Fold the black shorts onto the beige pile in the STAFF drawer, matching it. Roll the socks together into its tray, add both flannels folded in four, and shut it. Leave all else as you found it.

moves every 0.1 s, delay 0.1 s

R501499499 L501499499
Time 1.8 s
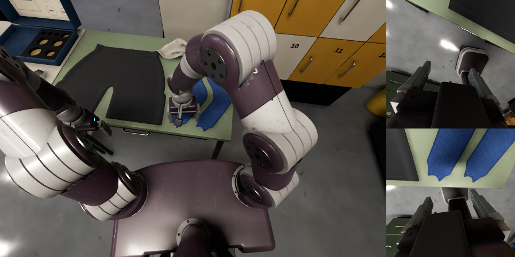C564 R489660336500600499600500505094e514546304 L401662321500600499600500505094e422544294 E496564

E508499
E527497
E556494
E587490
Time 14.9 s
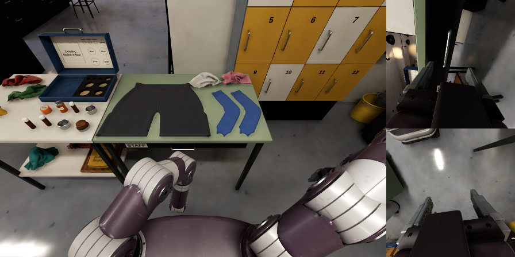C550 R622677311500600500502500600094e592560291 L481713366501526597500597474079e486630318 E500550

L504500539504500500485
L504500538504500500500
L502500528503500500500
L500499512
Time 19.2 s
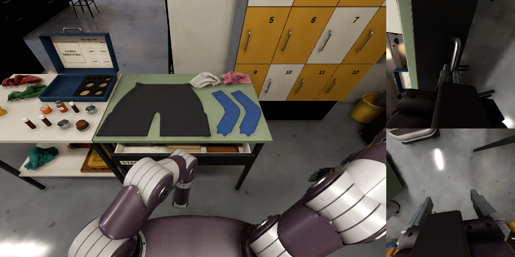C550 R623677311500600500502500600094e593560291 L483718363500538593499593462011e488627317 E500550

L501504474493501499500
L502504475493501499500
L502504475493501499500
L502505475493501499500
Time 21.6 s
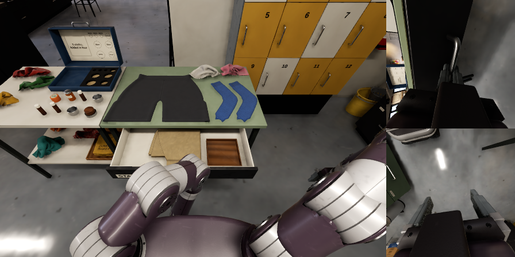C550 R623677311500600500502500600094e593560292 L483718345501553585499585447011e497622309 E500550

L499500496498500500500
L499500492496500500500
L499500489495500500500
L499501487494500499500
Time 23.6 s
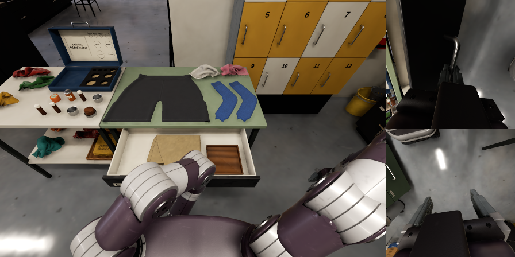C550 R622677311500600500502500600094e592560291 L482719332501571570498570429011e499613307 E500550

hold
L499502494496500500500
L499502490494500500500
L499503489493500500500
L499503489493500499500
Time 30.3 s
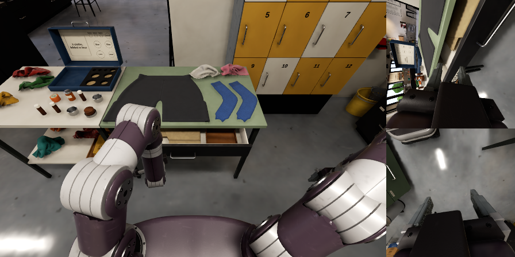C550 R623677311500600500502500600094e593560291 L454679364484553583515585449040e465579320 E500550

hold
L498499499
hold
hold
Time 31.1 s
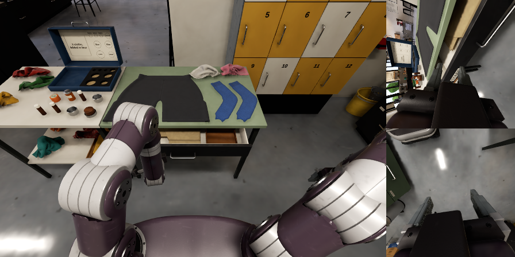C550 R623678311500600500502500600094e593560291 L453679364484557581520582446040e463577320 E500550

L495502494487491484500
L493500490484490482500
L491496485481488482500
L490491479479486483500
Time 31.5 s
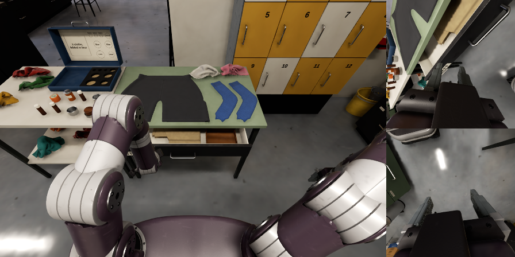C550 R623677311500600500502500600094e593560291 L451680361490576564546561435040e457568317 E500550

L488486473478485484500
L486482467478485486500
L484478463478485489500
L483476461479485492500e487476473
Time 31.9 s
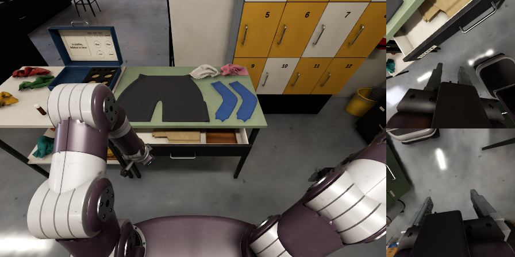C550 R623677311500600500502500600094e593560291 L446673349497594534571526435040e449554308 E500550

L483476461481485494500e490480474
L483478464483487496500
L487481470486490498500
L491486478490493500500
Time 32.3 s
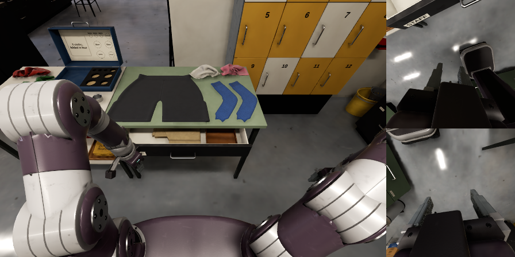C550 R623678311500600500502500600094e593560291 L439663334500600507585504448040e444545296 E500550

L494492488494496500500
L497497495
hold
hold
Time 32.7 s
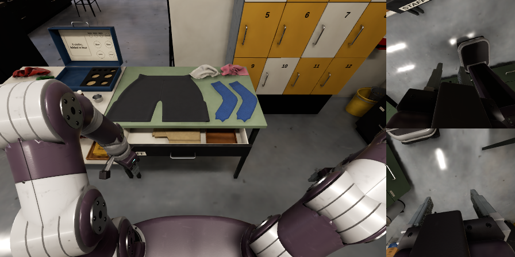C550 R623678311500600500502500600094e593560291 L437660329500600500588500452040e443543293 E500550

hold
hold
L500500499
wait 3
B502499501
B507495504
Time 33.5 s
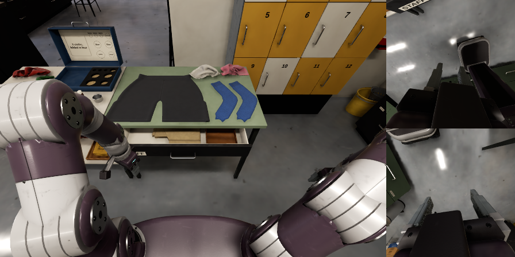C550 R623678311500600500502500600094e593560291 L437660329500600500588500452040e443543293 E500550

L500500500 B513491508
B520486513
B526482517
B532478520
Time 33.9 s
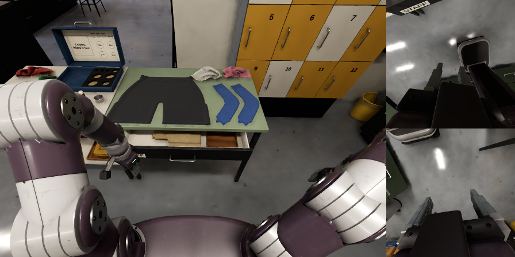C550 R623677311500600500502500600094e593560290 L437660329500600500588500452040e443543293 E500550

B537474523
B542471526
L500500501 B546469529
B550466531
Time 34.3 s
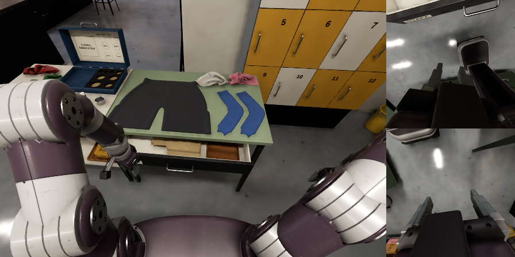C550 R623677311500600500502500600094e592560288 L437660329500600500588500452040e442543292 E500550

B553464533
B555463535
B557462536
B558461536
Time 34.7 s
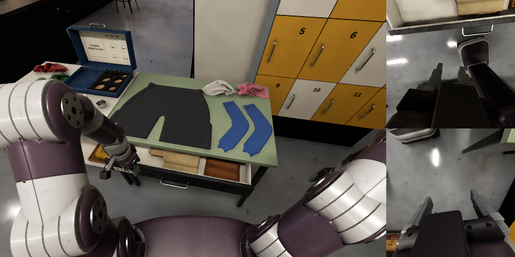C550 R623678311500600500502500600094e591560287 L437660329500600500588500452040e442543291 E500550

B557461536
B556462536
B555463535
B553465533
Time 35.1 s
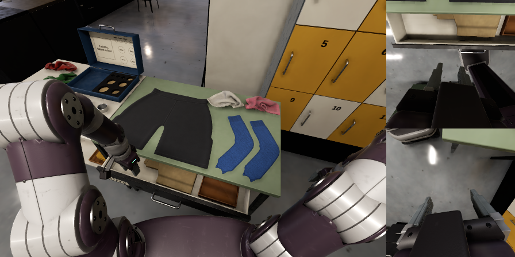C550 R622678311500600500502500600094e591560287 L437660329500600500588500452040e441543291 E500550

B550467531
B545469529
B541472526
B536475523
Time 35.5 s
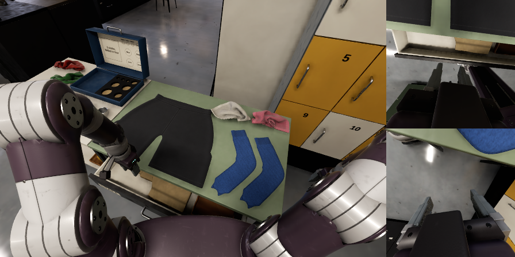C550 R622678310500600500501500600094e591560287 L437660329500600500588500452040e442543291 E500550

B531479519
B525483516
B519487512
B512491508
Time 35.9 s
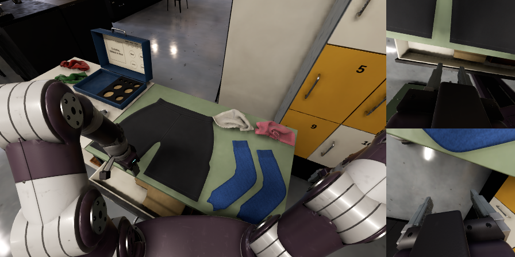C550 R622678310500600500502500600094e592560289 L437660328500600500588500452040e442543291 E500550

B505496504
hold
hold
hold
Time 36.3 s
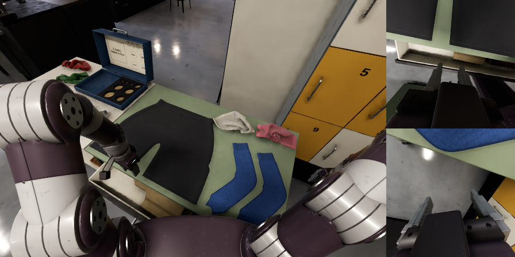C550 R623677311500600500502500600094e593560291 L437660329500600500588500452040e443543293 E500550

hold
hold
hold
hold
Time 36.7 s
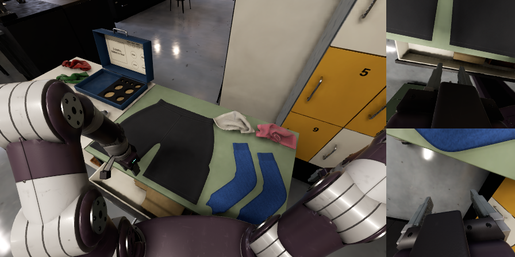C550 R623678311500600500502500600094e593560291 L437660329500600500588500452040e443543293 E500550

hold
E491510
E475530
E461547
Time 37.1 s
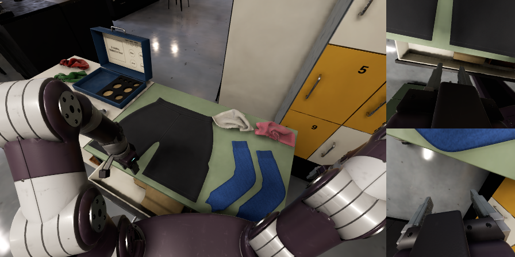C551 R621677314500600500500500600094e592560293 L435660328500600500589500454040e442542292 E499551

E461547
hold
hold
hold
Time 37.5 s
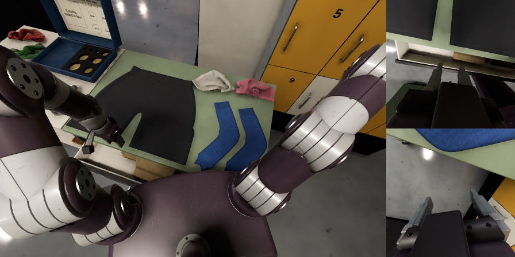C561 R608674334500600500485500599094e582557309 L422657321500600500594500467040e434539286 E491561

hold
hold
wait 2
R486495510502508501500 L507501500500500500503
R473492521503515501497 L514503501500500500505
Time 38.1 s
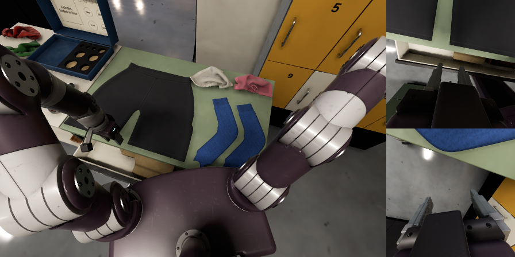C562 R606674336499600500486499599094e581557310 L421656321500600500595500468040e433539286 E490562

R469491524503517501500 L516503501
R469490525504518502500 L516503501500500499503
R468490524504518502500 L516503500
R469490524504517502496 L516503500
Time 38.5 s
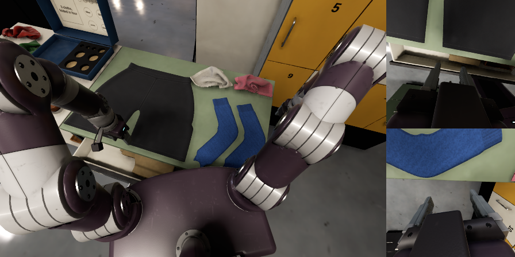C562 R593670347499600506513495599091e573554314 L429658321500600500595500468048e437539287 E490562

R469490525504517502500 L517503500
R469490525504518502500 L517503500501500500505
R469490524504518502500 L516503501
R469490524504518502496 L516503501
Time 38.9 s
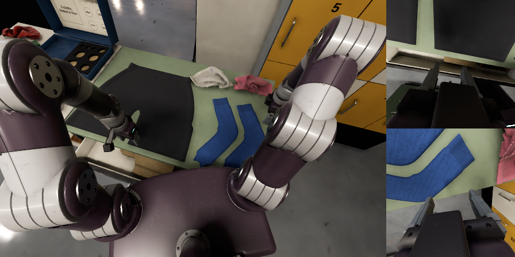C562 R580666358499599511539490592087e564551317 L436660322499600500595501468053e440540289 E490562

R469490525504518502500 L516503501500500499500
R469490525504517502500 L516502501500500499505
R469490524504517502500 L517502500
R469490524504518502497 L517503500
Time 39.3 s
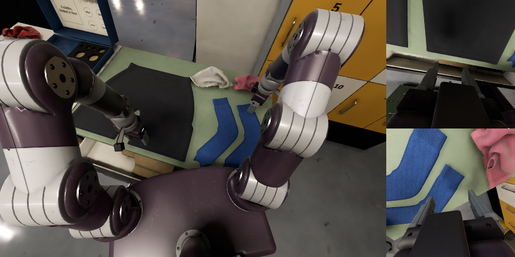C562 R567662369501599516562486577083e555550320 L444661322500600500595500468058e444541290 E490562

R470490525504518502500 L517503500
R469492524504517503497 L517503500
R465498522503514503500 L519504498
R462504520503512504497 L521505495500500499503
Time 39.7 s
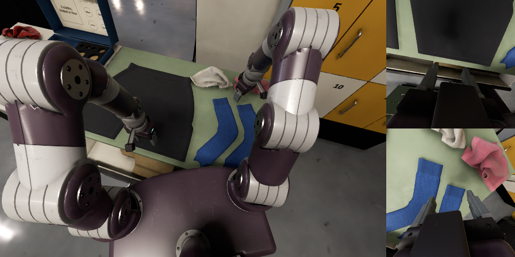C562 R553659380503598521581485557077e547550322 L452663323500600500595500468058e448542292 E490562

R460507519503511505500 L522506494
R460508518503510504500 L522506494
R461508518503510504500 L522505494
R460507518504510505495 L522505494
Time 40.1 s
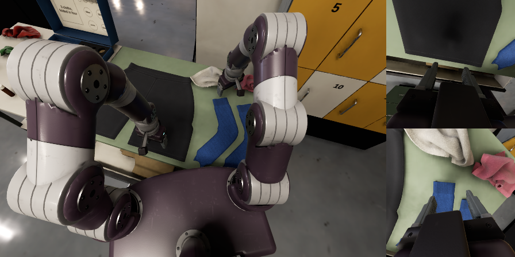C562 R536663389502597524590488542074e538554328 L461666320500600500595500468061e454544293 E490562

R460507518504510505500 L522506494
R461508518503510504497 L523506494
R461508519503510504500 L523505494
R460508518503511504497 L522505494
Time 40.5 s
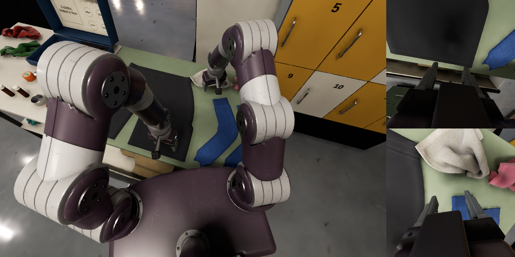C562 R519667397501596528596492526066e529561333 L471669318500600500595500468061e461546294 E490562

R460508518503511505500 L522506494
R461508519504510505497 L523506494
R461507519504510504500 L523505494
R464507517503509504500 L521505494
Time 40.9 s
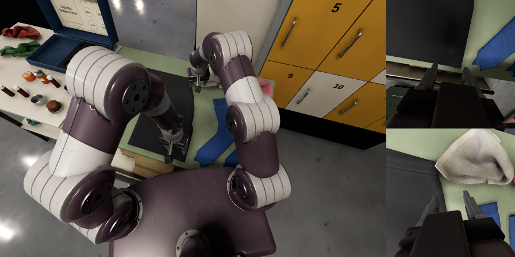C562 R502670406500595532599497510060e519569337 L481672315499600500595501468061e468548294 E490562

R477504510502506503500 L513503496
hold
hold
hold
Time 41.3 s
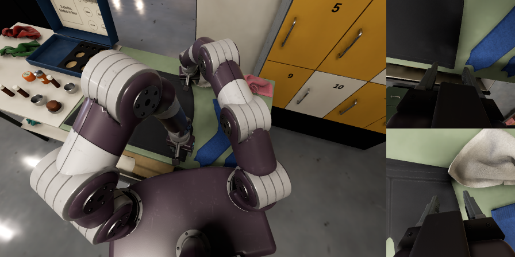C562 R494672410499594534600500502060e514576338 L486673314500600500595500468061e472550293 E490562

hold
R498510497498497500497 L498510500500499500497
R497520494496495499496 L496521501500498500495
R496524494495494499500 L495525501500498500500
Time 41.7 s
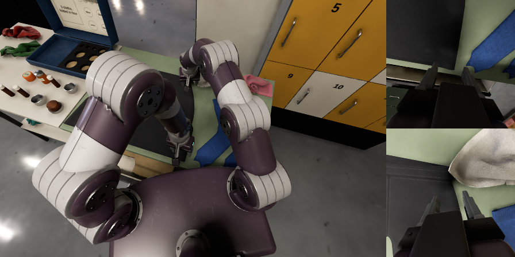C562 R493675409499595532600500505056e513577339 L485676315500600500595500469056e472551295 E490562

R496522494495495500500 L496523501500498500500
R498516496497497500500 L497516499
R500509498 L499509499
R500506499 L500507499
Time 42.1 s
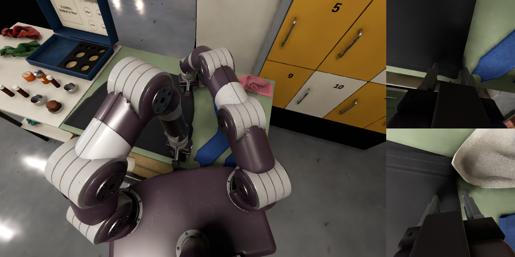C562 R492684407497597526599500511056e513584341 L484685315500600499596500471056e475559301 E490562

R500505499 L500506499
R500503499 L500503499
hold
hold
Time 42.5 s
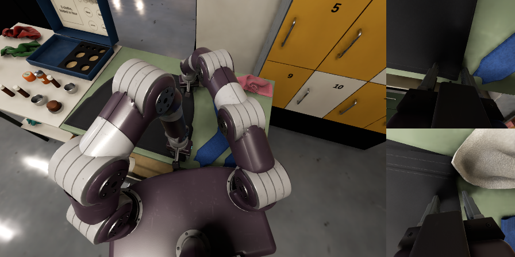C562 R492685408497596527599500511056e512586342 L484687315500600500596500471056e476561303 E490562

R500503499499500499495 L500501499500500500495
hold
hold
hold
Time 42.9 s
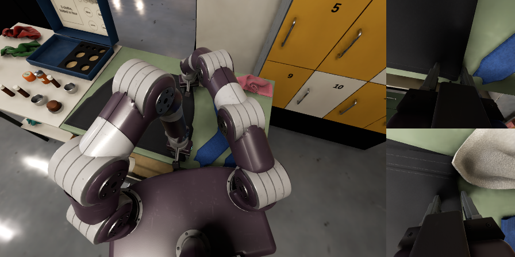C562 R492685408497597526599500511051e512586343 L484687315499600500596501471051e476561303 E490562

hold
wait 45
R501503499500500499494 L500501499500500499494
hold
hold
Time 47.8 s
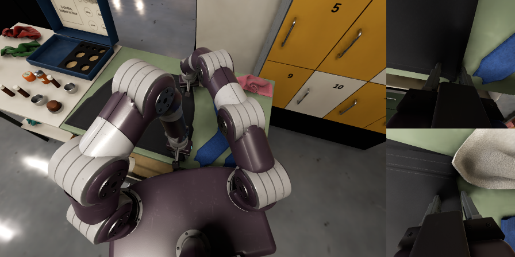C562 R492685408497597526599500511045e513586343 L484687315500600500596500471045e476561303 E490562

hold
R501502499500500500494 L501501499500499500494
hold
hold
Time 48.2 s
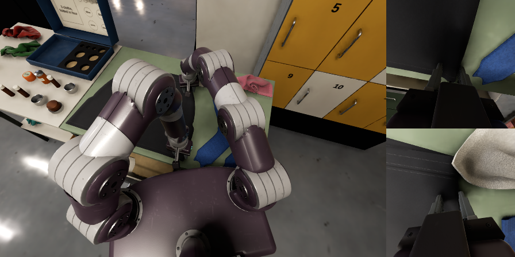C562 R492685408496597526599501511039e513586342 L484687315500600500596500472039e476560303 E490562

hold
R501502499500500499494 L500501499500500499494
hold
hold
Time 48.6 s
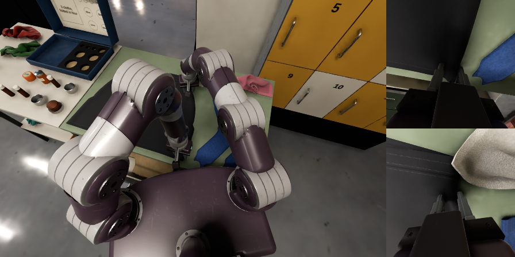C562 R492685408496597526599501511034e513586342 L484687315500600500596500472033e476560303 E490562

hold
R501502499500500499494 L500502499500500500495
hold
hold
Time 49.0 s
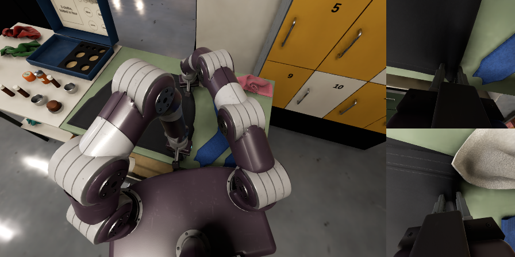C562 R492685408496597526599501511028e513586343 L484687315500600500596500472028e476560303 E490562

hold
R501502499500500499495 L501501498500500500494
hold
hold
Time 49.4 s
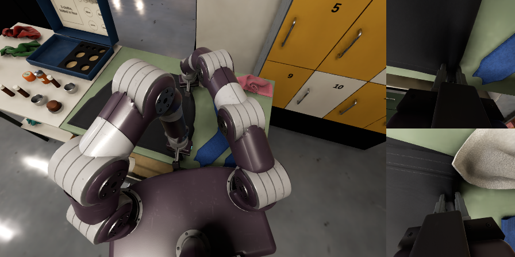C562 R492685408497597526599500512023e513586342 L484687315500600500596500472023e476560302 E490562

hold
R501502499501500500494 L500502499500500500494
hold
hold
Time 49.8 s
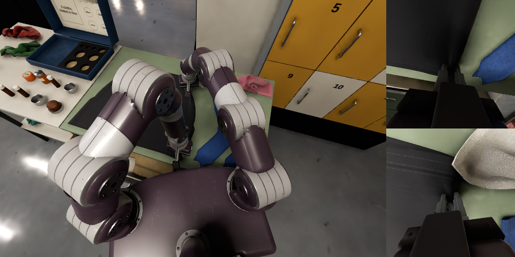C562 R492685408496596526599501512018e513586342 L484687315500600501596501471018e476561302 E490562

hold
R501502499500501499494 L500501498500500499494
hold
L500502499
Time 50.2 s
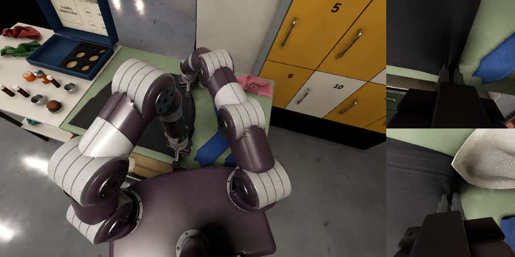C562 R492685408497596526599500511012e513586342 L484687315500600501596500471014e476560302 E490562

hold
hold
R501502499500500499496 L500502499499500500494
hold
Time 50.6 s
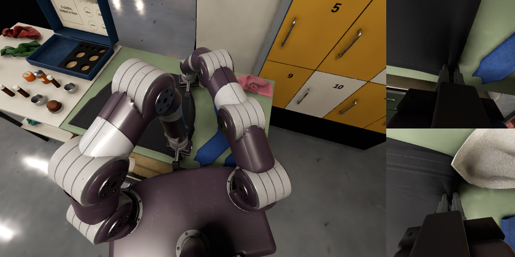C562 R492685408497596526599500511007e512586342 L484687315500600500596500471012e476560303 E490562

R501502499500500500497 L500502499500500500500
hold
L500502499500500500494
hold
